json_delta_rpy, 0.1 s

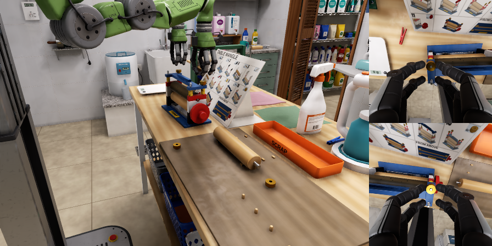R 586 16 228, 0 0 -100, 19 -98 0, 20, tips 18 -18 147, 18 18 147, -18 18 147, -18 -18 147. L 577 265 228, 0 0 -100, -3 -100 0, 20, tips 18 18 147, 18 -18 147, -18 -18 147, -18 18 147. Base. Camera 140 -877 443, 34 85 -40, 92 -38 -1

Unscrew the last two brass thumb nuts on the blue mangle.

{"right": {"position": {"x": -0.4, "y": 0.5, "z": -5.8}}, "left": {"position": {"x": 0.0, "y": 0.0, "z": -6.1}}}
